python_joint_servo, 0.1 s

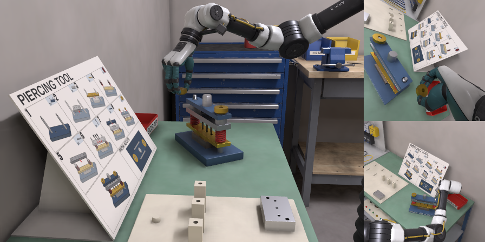R joints 29 47 79 57 -77 -21, 524 -512 1010, -1 1 -100, 97 23 -1, 27, tips 15 25 124, 24 67 126, 7 67 125, -10 41 56, -22 42 51. Torso joints 427. Base. Camera 1125 381 1263, -53 -79 -31, -83 56 -2
arm.servo_j([0.505, 0.818, 1.374, 0.990, -1.336, -0.365])
arm.gripper.move(0.027)
arm.move_thumb(0.015, 0.025, 0.124)
arm.move_index(0.024, 0.067, 0.126)
arm.move_middle(0.007, 0.067, 0.125)
arm.move_ring(-0.010, 0.041, 0.056)
arm.move_little(-0.022, 0.042, 0.051)
torso.move(0.427)
base.move(0.000, 0.000, 0.000)

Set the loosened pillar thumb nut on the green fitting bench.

arm.servo_j([0.539, 0.775, 1.195, 0.976, -1.256, -0.508])
arm.gripper.move(0.012)
arm.move_thumb(0.017, 0.050, 0.116)
arm.move_index(0.022, 0.053, 0.122)
arm.move_middle(0.006, 0.054, 0.120)
arm.move_ring(-0.010, 0.042, 0.056)
arm.move_little(-0.022, 0.041, 0.052)
